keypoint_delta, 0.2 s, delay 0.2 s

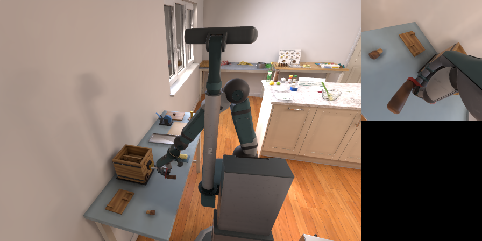R -114 736 669, 9 99 5, -99 9 6, 3, tips 15 38 123, 21 56 124, 5 56 125. Base. Camera 908, -2 51 86, 100 4 0

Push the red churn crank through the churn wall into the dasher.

R500500500496500500505499500t500514495i499491496m500491495 B503500470
